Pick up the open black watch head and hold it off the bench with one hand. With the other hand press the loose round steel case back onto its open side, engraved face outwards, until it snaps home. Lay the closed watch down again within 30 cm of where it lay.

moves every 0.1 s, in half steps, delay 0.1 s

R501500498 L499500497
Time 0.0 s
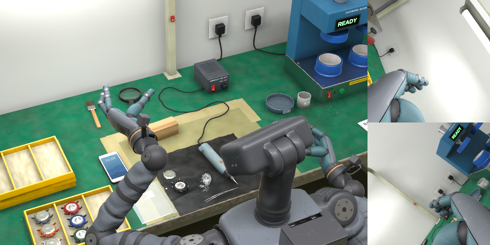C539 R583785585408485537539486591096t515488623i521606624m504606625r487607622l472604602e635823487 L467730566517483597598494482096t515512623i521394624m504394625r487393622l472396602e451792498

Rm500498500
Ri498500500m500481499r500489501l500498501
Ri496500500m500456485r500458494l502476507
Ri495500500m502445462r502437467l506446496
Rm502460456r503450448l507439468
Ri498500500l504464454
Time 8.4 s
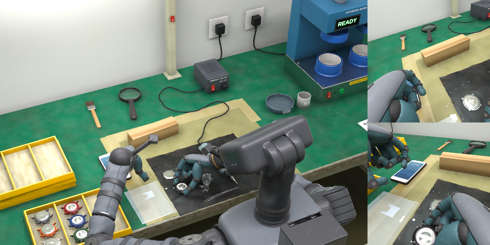C539 R500831584449579465445501584028t516512624i516566625m506544570r490540562l479540556e596817555 L471818588538591518540501409029t516484607i516422607m506456574r490460566l479461560e450797493

hold
Rm500500497r500501497l500500498
hold
Rm500500497l500501498
hold
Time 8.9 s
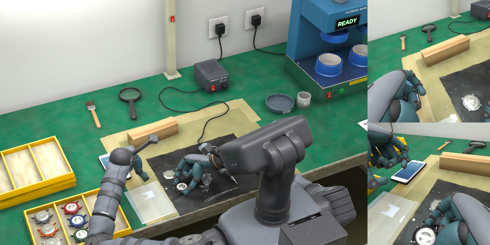C539 R500831584449579465445502584028t516512624i515566625m507544566r490541558l479540552e596817555 L471818588538591518540501409029t516484607i516422607m506456574r490460566l479461560e450797493

Rm500501498r499501499l500501499
hold
hold
Rr500502499l500501500
hold
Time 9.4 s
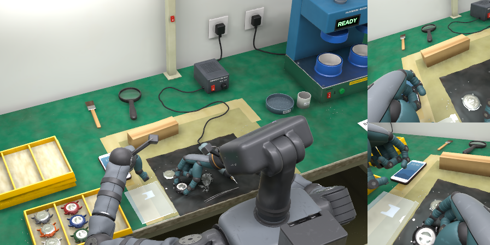C539 R500831584449579465445501584029t516512624i515566625m507545563r490542557l478541551e596817555 L472818588538591518540501409029t516484607i516422607m506456574r490460566l479461560e450797493

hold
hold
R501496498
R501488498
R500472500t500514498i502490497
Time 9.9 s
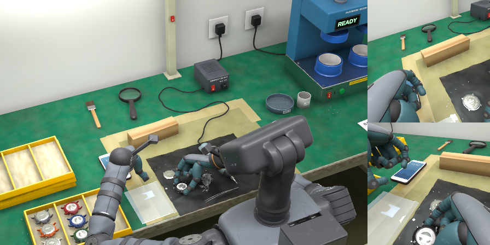C539 R500831584450579465445502584028t516513624i515567625m507545563r490543556l478542551e596817555 L471818588538591518540501409029t516484607i516422607m506456574r490460566l479461560e450797493

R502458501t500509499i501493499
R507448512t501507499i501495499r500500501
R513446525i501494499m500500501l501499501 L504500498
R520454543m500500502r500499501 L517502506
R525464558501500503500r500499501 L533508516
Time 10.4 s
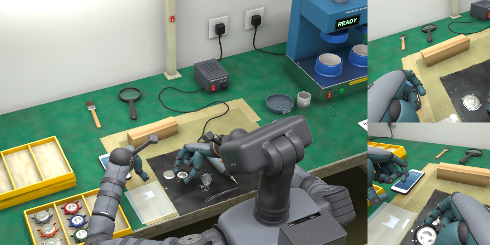C539 R501820587449579466445501584028t516514624i515569625m507545563r490543557l478542551e595812559 L472818588538591518540501409029t516484607i516422607m506456574r490460566l479461560e450797493

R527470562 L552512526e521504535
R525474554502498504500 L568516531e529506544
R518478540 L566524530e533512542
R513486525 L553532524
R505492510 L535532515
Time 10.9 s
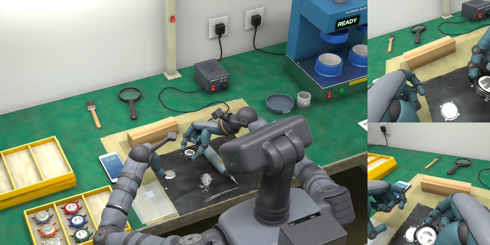C539 R507812603448578466445499583028t516514624i516569625m506545565r490542558l479541552e595805564 L485823595538591518540501408029t516484607i516422607m506456574r490460566l479461560e456799502

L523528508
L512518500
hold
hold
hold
